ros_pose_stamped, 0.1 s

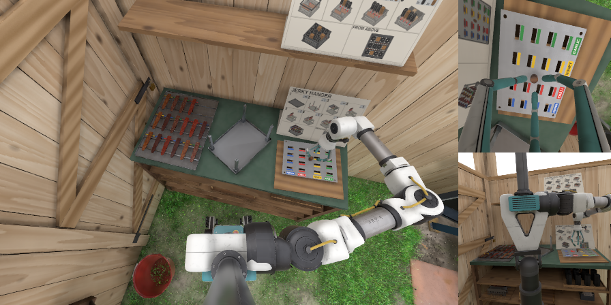R 465 -485 96, -1 0 -100, -87 49 1, 39, tips 0 -26 200, 22 13 199, -23 13 199. Base. Camera 40 -13 1085, 41 0 -91, -1 -100 -1
pose: {position: {x: 0.4654, y: -0.4846, z: 0.0960}, orientation: {x: 0.505, y: -0.863, z: -0.001, w: 0.003}}
gripper: {position: 0.0390}
thumb: {thumb_x: 0.0000, thumb_y: -0.0256, thumb_z: 0.1996}
index: {index_x: 0.0225, index_y: 0.0127, index_z: 0.1994}
middle: {middle_x: -0.0226, middle_y: 0.0134, middle_z: 0.1993}
base: {forward: 0.0000, left: 0.0000, turn_left: 0.000}

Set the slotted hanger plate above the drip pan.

pose: {position: {x: 0.4671, y: -0.4824, z: 0.0855}, orientation: {x: 0.505, y: -0.863, z: -0.001, w: 0.003}}
gripper: {position: 0.0393}
thumb: {thumb_x: 0.0000, thumb_y: -0.0264, thumb_z: 0.1992}
index: {index_x: 0.0228, index_y: 0.0128, index_z: 0.1995}
middle: {middle_x: -0.0220, middle_y: 0.0134, middle_z: 0.1991}
base: {forward: 0.0001, left: 0.0000, turn_left: 0.000}
